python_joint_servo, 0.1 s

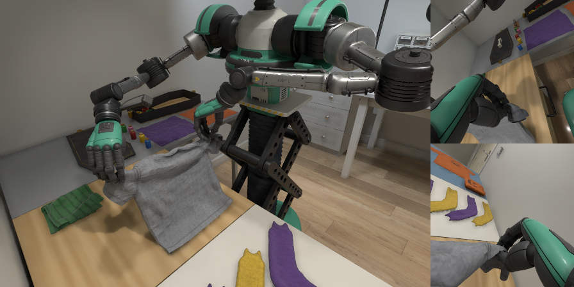R joints 65 25 -61 75 80 -45 -25, 609 21 974, 16 26 -95, 49 81 31, 0, tips 16 43 122, 20 57 125, 4 58 124, -13 53 122, -27 56 110. L joints 81 59 -91 138 70 -48 12, 316 29 974, 1 -5 -100, -34 94 -5, 0, tips 15 -44 122, 22 -57 125, 4 -54 124, -12 -51 122, -28 -53 109. Torso joints 304. Base. Camera 771 537 1330, -59 -63 -50, -71 70 -5
right.servo_j([1.127, 0.437, -1.070, 1.312, 1.405, -0.778, -0.430])
right.gripper.move(0.000)
right.move_thumb(0.016, 0.043, 0.122)
right.move_index(0.020, 0.057, 0.125)
right.move_middle(0.004, 0.058, 0.124)
right.move_ring(-0.013, 0.053, 0.122)
right.move_little(-0.027, 0.056, 0.110)
left.servo_j([1.422, 1.033, -1.587, 2.401, 1.219, -0.832, 0.206])
left.gripper.move(0.000)
left.move_thumb(0.015, -0.044, 0.122)
left.move_index(0.022, -0.057, 0.125)
left.move_middle(0.004, -0.054, 0.124)
left.move_ring(-0.012, -0.051, 0.122)
left.move_little(-0.028, -0.053, 0.109)
torso.move(0.304)
base.move(0.000, 0.000, 0.000)

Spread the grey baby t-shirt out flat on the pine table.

right.servo_j([1.087, 0.475, -1.051, 1.312, 1.442, -0.771, -0.500])
right.move_thumb(0.017, 0.051, 0.119)
right.move_index(0.020, 0.049, 0.122)
right.move_middle(0.004, 0.056, 0.123)
left.servo_j([1.392, 0.929, -1.604, 2.360, 1.120, -0.857, 0.290])
left.move_thumb(0.017, -0.055, 0.118)
left.move_index(0.020, -0.047, 0.122)
left.move_middle(0.004, -0.053, 0.123)
